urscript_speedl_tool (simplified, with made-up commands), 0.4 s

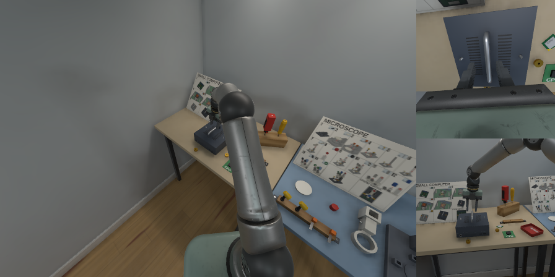R 40 601 701, -6 99 12, 73 12 -68, 40. Head -5 46. Camera 740, 0 72 70, 100 0 0

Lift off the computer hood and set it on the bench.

speedl(in_tool([-0.005, 0.012, 0.092, 0.16, 0.08, 0.00]), a=5)
rq_move(163)
set_head([0.00, 0.00])
